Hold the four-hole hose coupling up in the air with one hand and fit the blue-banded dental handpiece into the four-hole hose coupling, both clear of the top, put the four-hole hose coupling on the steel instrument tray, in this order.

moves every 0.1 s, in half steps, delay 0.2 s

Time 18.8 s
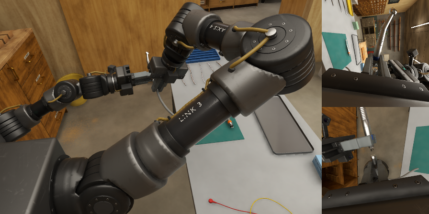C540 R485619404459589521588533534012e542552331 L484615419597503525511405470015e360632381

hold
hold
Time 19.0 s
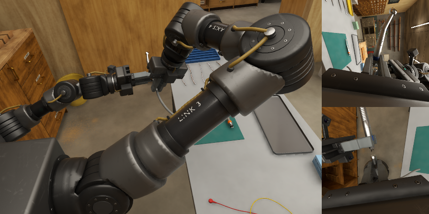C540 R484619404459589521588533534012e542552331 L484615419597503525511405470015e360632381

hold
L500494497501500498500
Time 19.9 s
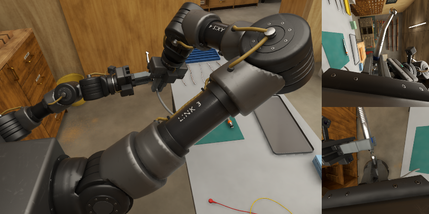C540 R485619404459589521588533534012e541552331 L484614417597500525508405469015e360634380

L502502491
L502502491
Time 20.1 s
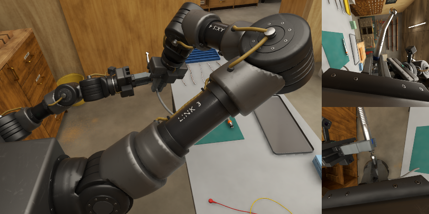C540 R485619404459589521588533534012e541552331 L484614417597500525508405468015e360635380

hold
hold
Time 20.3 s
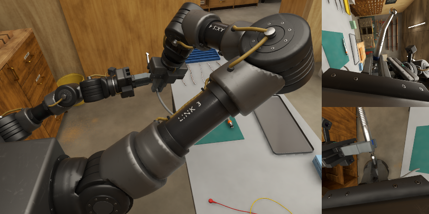C540 R485619404459589521588533534012e541552331 L485614416597500525508405468015e360635380

hold
L501502493
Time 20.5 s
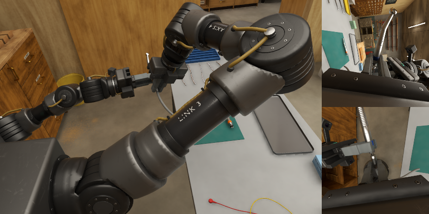C540 R485619404459589520588533534012e541552331 L485614416597500525508405468015e360635380

L502504488
L502504484
L505506481
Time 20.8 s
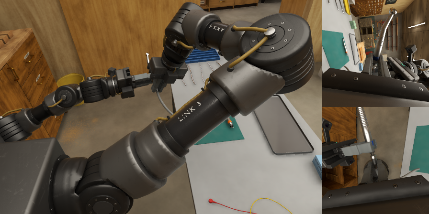C540 R485619404459589520588533534012e541552331 L485614416597499525508405468015e360635380

L506506477
L508508473
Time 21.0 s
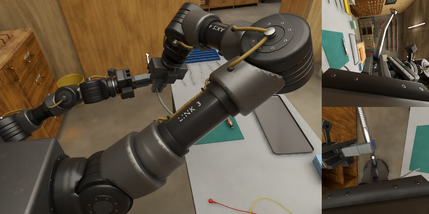C540 R485619403459589520588533534012e541552331 L485614415597499526508405468015e360636379

L508508473
L508506473
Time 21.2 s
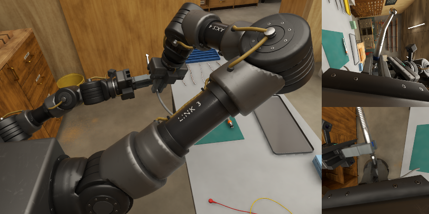C540 R485620403459589519588533534012e541551331 L485615414596499527508405468015e360637379

L506504479
hold
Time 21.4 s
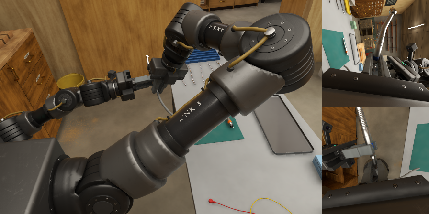C540 R485620403459589519588533534012e541551331 L485615413596499527508405469015e361637379

hold
L504502488
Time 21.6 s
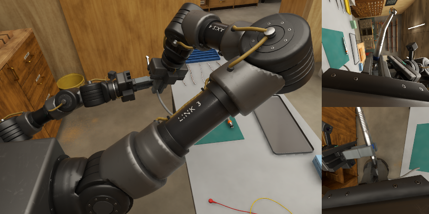C540 R485620403459589519588533534012e541551331 L485615413596499527508405469015e361638379

L502500494
L502496501
L498496506
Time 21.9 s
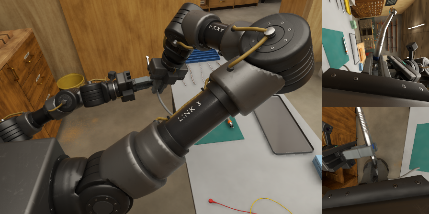C540 R485620403459589519588533534012e541551331 L485615413596499527508405469015e361637379

L498496506
L498498506
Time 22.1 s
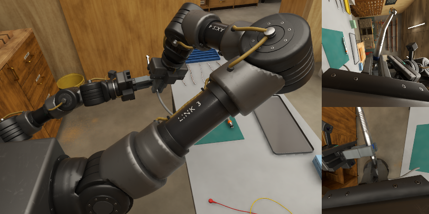C540 R485619404459589520588533534012e541551331 L485615414597499526508405468015e361636379

hold
hold
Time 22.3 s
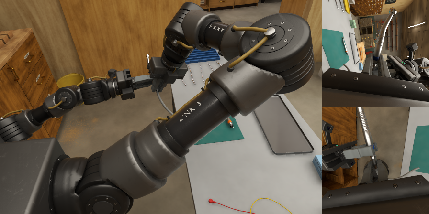C540 R484619404459589521588533534012e541552331 L485615414597499525508405468015e361636380

hold
L498500499
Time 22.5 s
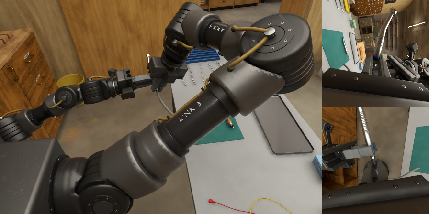C540 R484619404459589521588533534012e541552331 L485614415597500525508405468015e361635380

L501502496500498500521
hold
L501502496500500500500
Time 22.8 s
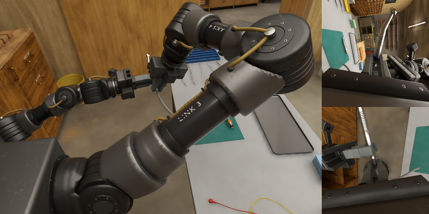C540 R484619404459589521588533534012e541552331 L485615414597500525508405468015e361636380

hold
L497500498
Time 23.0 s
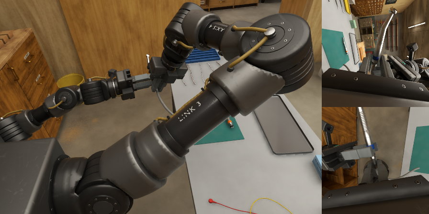C540 R485619404459589521588533534012e541552331 L485615414597500526508405468036e361636379

L485498496
R503498500 L468498492
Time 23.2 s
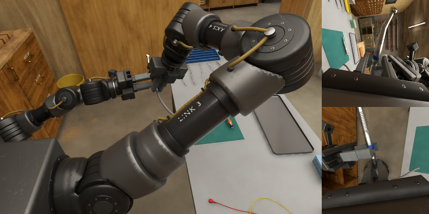C540 R485619404459589521588533534012e541552331 L485615414597500525508405468036e361636379

R511500499 L434498486
R525502497500502497500e508510493 L404500480
